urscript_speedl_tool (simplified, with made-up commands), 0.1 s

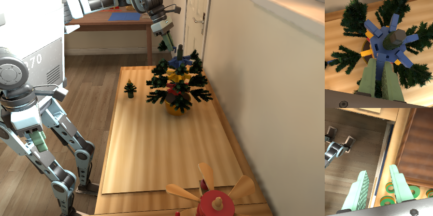R -310 404 387, 0 100 1, 49 0 -87, 34. L 40 367 925, 39 90 -17, -41 1 -91, 11. Base. Camera 700, 0 61 79, 100 0 0

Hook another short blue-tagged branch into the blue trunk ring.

right: speedl(in_tool([0.000, 0.000, 0.000, 0.00, 0.00, 0.00]), a=5)
right: rq_move(177)
left: speedl(in_tool([-0.029, 0.016, 0.040, 0.03, 0.01, 0.06]), a=5)
left: rq_move(255)
set_base([0.000, 0.000, 0.00])
